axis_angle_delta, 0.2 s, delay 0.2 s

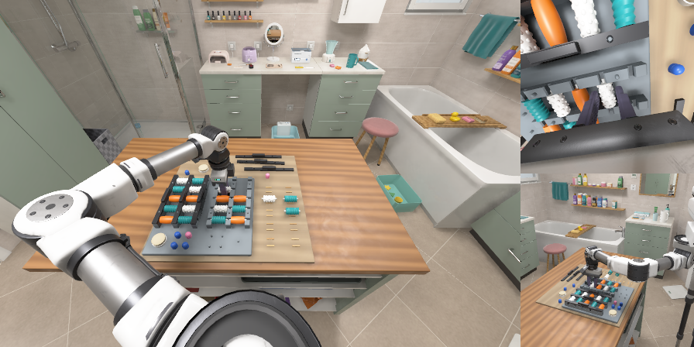R 741 45 47, 0 -1 -100, 99 -16 0, 31. Base. Camera 251 -13 590, 71 -11 -70, -16 -99 0

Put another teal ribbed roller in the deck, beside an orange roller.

position: -0.4 -0.8 2.8; rotation: 0.15 0.99 0.00 0.5; gripper: 3.6
base: 0.0 0.0 0.0
